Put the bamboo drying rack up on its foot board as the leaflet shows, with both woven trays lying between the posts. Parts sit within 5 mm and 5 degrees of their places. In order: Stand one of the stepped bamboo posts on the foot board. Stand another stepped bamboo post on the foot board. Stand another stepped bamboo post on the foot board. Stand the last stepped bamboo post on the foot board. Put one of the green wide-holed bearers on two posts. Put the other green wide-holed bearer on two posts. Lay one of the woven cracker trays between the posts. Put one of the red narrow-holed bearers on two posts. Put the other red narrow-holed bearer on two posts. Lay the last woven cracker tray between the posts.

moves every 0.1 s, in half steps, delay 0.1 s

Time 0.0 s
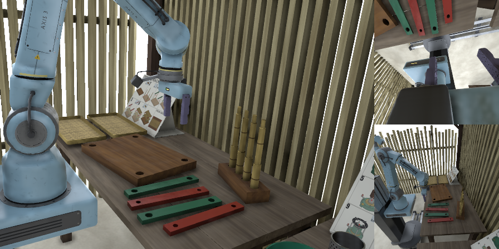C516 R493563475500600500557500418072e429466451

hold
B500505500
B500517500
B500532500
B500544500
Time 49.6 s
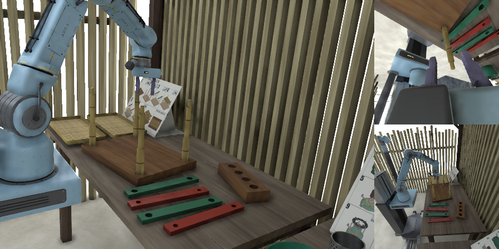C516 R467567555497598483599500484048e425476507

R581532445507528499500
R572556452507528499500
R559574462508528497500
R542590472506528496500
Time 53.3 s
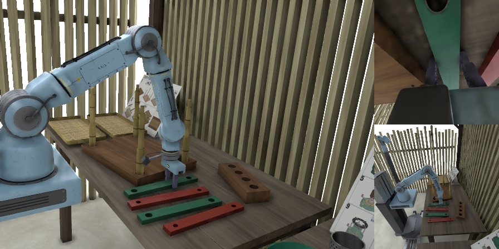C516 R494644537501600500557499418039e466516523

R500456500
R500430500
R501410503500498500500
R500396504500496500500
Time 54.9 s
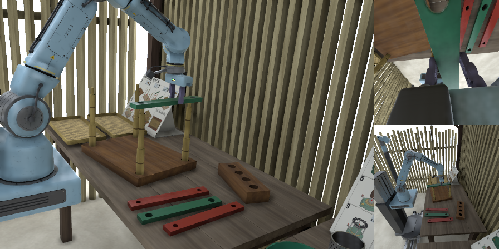C516 R492565551501600500566500425039e433479507

R489498593
R492516566500498500500
R496526535500498500500
R499520513
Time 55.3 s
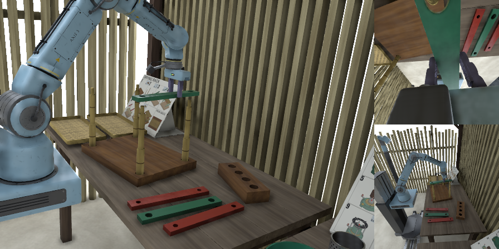C516 R491568566501600500568499426039e435484515

hold
R500500500
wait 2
R500502500
R500508500
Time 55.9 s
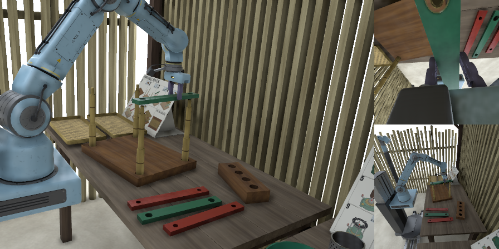C516 R491569566501600500568499426039e435485515

R500522500
R500532500e503510514
R500538500
R500538500
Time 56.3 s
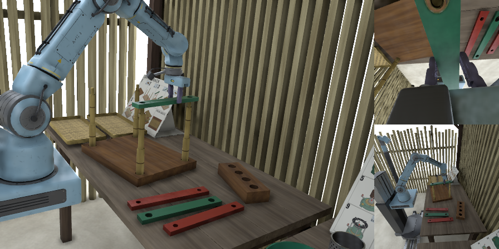C516 R491575566501600500568499426039e436486518

R500536500
R500534500
R498520499
hold
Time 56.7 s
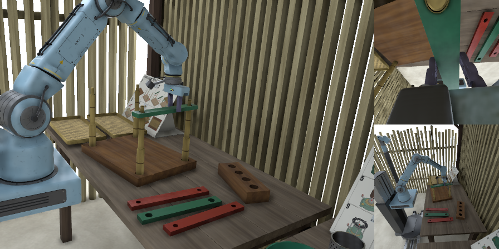C516 R491582566501600500568499426039e438488519

hold
R500500500
R500502500
R500514500
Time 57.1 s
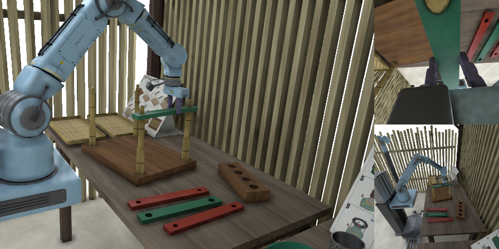C516 R491582566501600500568499426039e438488519

R500532500
R500554500
R500570500
R500576500
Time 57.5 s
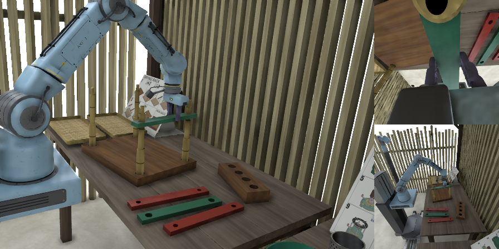C516 R491593566501600500568499427039e441493523

R501576498500498500500
R501564498
R500548500
R498532499
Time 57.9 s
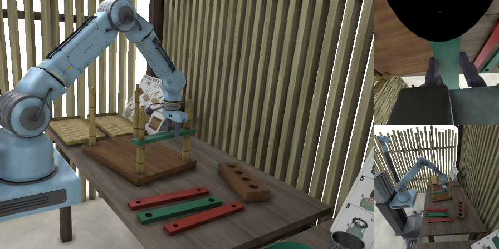C516 R491607566501600500569499427039e446499527

R498524499
R500514500
R500506500500500500510
R500502500500500500509
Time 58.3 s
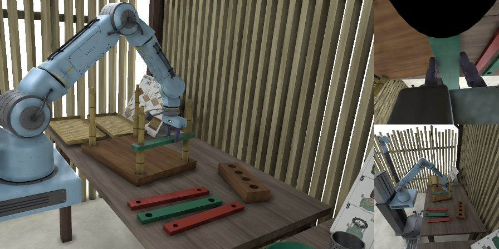C516 R491611566501600500568499427041e447501528

hold
hold
hold
hold
R498480504
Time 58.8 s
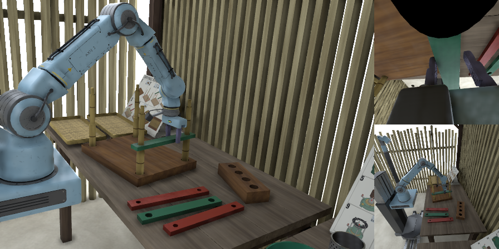C516 R491611566501600500568499427048e447501528

R496458505
R497430503
R499410502
R500398500
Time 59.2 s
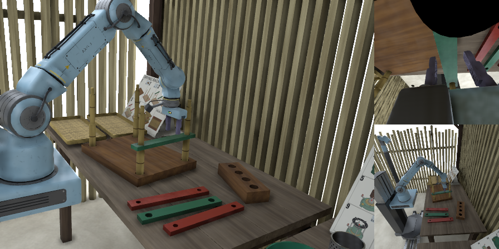C516 R490597567501600500568499427048e442494524

R498394499
R500394500
R502398496
R508412475
